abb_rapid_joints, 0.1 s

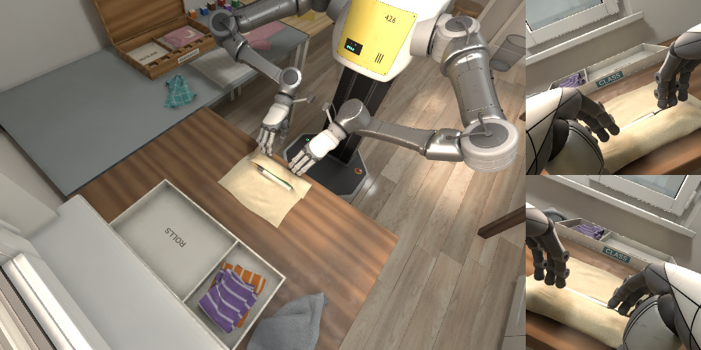R joints 59 49 -89 131 5 -76 114, 555 -53 56, 19 27 -94, 98 -1 20, 69, tips 12 8 134, 25 93 135, 7 94 135, -11 94 132. L joints 73 50 -106 131 5 -72 129, 552 49 55, 19 -27 -94, -98 0 -19, 63, tips 12 -12 134, 25 -90 136, 7 -91 135, -11 -91 132. Torso joints 678. Base. Camera 1082 261 774, -46 -31 -83, -63 77 6
T_ROB_R: MoveAbsJ [59.1,49.5,-89.4,130.6,5.5,-75.6,114.2], vmax, fine, tool0;
T_ROB_R: g_MoveTo 69.3;
T_ROB_R: Set_thumb [11.6,8.1,134.1];
T_ROB_R: Set_index [24.9,93.4,135.1];
T_ROB_R: Set_middle [6.8,93.8,135.3];
T_ROB_R: Set_ring [-11.4,94.5,131.6];
T_ROB_L: MoveAbsJ [73.3,50.2,-105.8,130.7,4.6,-71.6,128.7], vmax, fine, tool0;
T_ROB_L: g_MoveTo 62.5;
T_ROB_L: Set_thumb [12.2,-11.6,134.3];
T_ROB_L: Set_index [25.1,-90.1,135.6];
T_ROB_L: Set_middle [6.7,-90.5,135.2];
T_ROB_L: Set_ring [-11.4,-90.9,131.6];
Set_torso [678.1];
Set_base [0.0,0.0,0.0];

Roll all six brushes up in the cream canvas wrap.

T_ROB_R: MoveAbsJ [56.6,49.0,-90.5,130.4,-1.1,-76.1,114.8], vmax, fine, tool0;
T_ROB_R: g_MoveTo 74.2;
T_ROB_R: Set_thumb [11.6,6.1,134.1];
T_ROB_R: Set_index [24.9,95.4,135.1];
T_ROB_R: Set_middle [6.8,95.7,135.3];
T_ROB_R: Set_ring [-11.4,97.1,131.6];
T_ROB_L: MoveAbsJ [70.6,49.2,-106.7,130.6,-1.7,-74.5,129.7], vmax, fine, tool0;
T_ROB_L: g_MoveTo 67.8;
T_ROB_L: Set_thumb [12.1,-9.6,134.4];
T_ROB_L: Set_index [25.1,-93.7,135.6];
T_ROB_L: Set_middle [6.7,-92.5,135.2];
T_ROB_L: Set_ring [-11.4,-92.9,131.6];
Set_base [0.1,0.1,0.0];
